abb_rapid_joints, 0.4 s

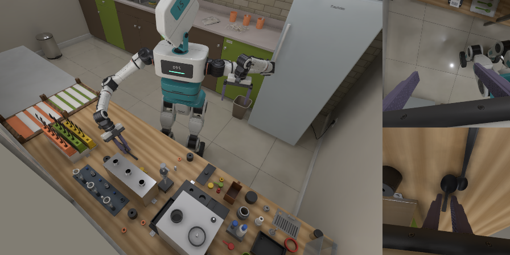R joints 50 43 -50 78 86 -69 131, 575 -203 22, 21 53 -82, -93 37 0, 20. L joints 87 105 -47 139 122 -114 41, 199 380 264, 0 0 -100, 0 -100 0, 128. Torso joints 328. Base. Camera 1148 314 1016, -65 -13 -75, -24 97 4
T_ROB_R: MoveAbsJ [49.9,43.3,-50.0,77.5,86.2,-68.9,131.1], vmax, fine, tool0;
T_ROB_R: g_MoveTo 20.3;
T_ROB_L: MoveAbsJ [86.7,104.8,-47.2,138.6,122.4,-114.2,41.4], vmax, fine, tool0;
T_ROB_L: g_MoveTo 128.0;
Set_torso [328.0];
Set_base [0.0,0.0,0.0];

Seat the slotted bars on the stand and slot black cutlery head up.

T_ROB_R: MoveAbsJ [49.8,43.3,-50.0,77.7,86.1,-68.7,131.1], vmax, fine, tool0;
T_ROB_R: g_MoveTo 0.3;
Set_base [0.3,0.1,0.0];
